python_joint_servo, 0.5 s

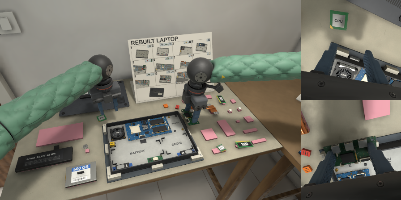R joints 103 32 -103 101 -81 82 -22, 770 -52 77, -1 -1 -100, -100 1 1, 59. L joints 97 44 -98 88 96 -86 -127, 883 272 71, -1 -1 -100, 17 -99 1, 48. Torso joints 515. Camera 286 255 635, 72 -20 -66, -26 -97 1
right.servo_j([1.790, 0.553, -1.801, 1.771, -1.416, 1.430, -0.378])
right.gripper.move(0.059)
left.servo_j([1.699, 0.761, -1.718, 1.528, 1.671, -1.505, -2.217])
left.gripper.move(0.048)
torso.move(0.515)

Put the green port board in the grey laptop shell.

right.servo_j([1.754, 0.455, -1.794, 1.688, -1.432, 1.412, -0.358])
right.gripper.move(0.051)
left.servo_j([1.675, 0.765, -1.736, 1.442, 1.650, -1.472, -2.218])
torso.move(0.513)
